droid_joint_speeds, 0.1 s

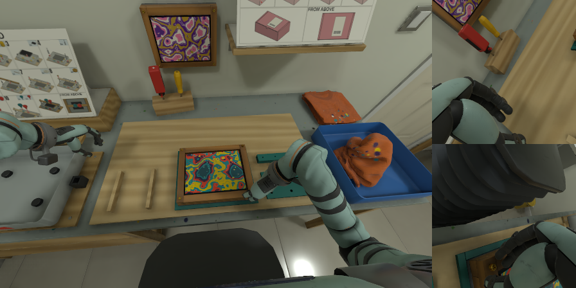R joints 11 27 -15 139 113 -138 -16, 284 -148 78, 30 -4 -95, -45 87 -18, 22, tips 13 23 105, 18 58 105, 4 57 105. L joints 59 104 -69 127 83 -39 41, 425 340 167, 0 0 -100, -94 35 0, 28, tips 13 -19 105, 18 -60 106, 3 -59 105. Torso joints 256. Base. Camera 127 -5 572, 57 -6 -82, -8 -100 1

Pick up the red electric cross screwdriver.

[0.00, 0.00, 0.00, 0.00, 0.00, 0.00, 0.00, 0.73, 0.000, 0.000, 0.000, 0.000, 0.000, 0.000, 0.000, 0.000, 0.000, 0.00, 0.00, 0.00, 0.00, 0.00, 0.00, 0.00, 0.65, 0.000, 0.000, 0.000, 0.000, 0.000, 0.000, 0.000, 0.000, 0.000, 0.000, 0.000, 0.000, 0.00]
